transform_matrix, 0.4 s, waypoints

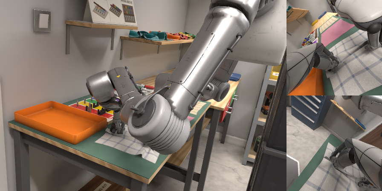R 291 158 18, 0 2 -100, 0 100 2, 0, tips 20 59 128, 26 63 137, 5 42 129, -11 51 132. L 443 150 18, 0 -2 -100, 0 100 -2, 0, tips 20 -57 132, 27 -61 137, 5 -40 129, -11 -51 132. Base. Camera 12 886 434, 40 -87 -29, -89 -45 11
right matrix: -1.000 0.003 0.000 0.291 0.003 1.000 0.016 0.158 0.000 0.016 -1.000 0.018; gripper: 0.000; thumb: 0.020 0.059 0.128; index: 0.026 0.063 0.137; middle: 0.005 0.042 0.129; ring: -0.011 0.051 0.132
left matrix: -1.000 -0.001 0.000 0.443 -0.001 1.000 -0.016 0.150 0.000 -0.016 -1.000 0.018; gripper: 0.000; thumb: 0.020 -0.057 0.132; index: 0.027 -0.061 0.137; middle: 0.005 -0.040 0.129; ring: -0.011 -0.051 0.132
base: 0.000 0.000 0.000

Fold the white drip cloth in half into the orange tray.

right matrix: -1.000 0.003 0.000 0.291 0.003 1.000 0.015 0.158 0.000 0.015 -1.000 0.017; gripper: 0.063; thumb: 0.012 0.008 0.134; index: 0.026 0.089 0.136; middle: 0.006 0.089 0.137; ring: -0.011 0.088 0.132
left matrix: -1.000 -0.001 0.000 0.443 -0.001 1.000 -0.016 0.150 0.000 -0.016 -1.000 0.017; gripper: 0.059; thumb: 0.012 -0.014 0.135; index: 0.026 -0.089 0.137; middle: 0.007 -0.093 0.136; ring: -0.012 -0.094 0.131
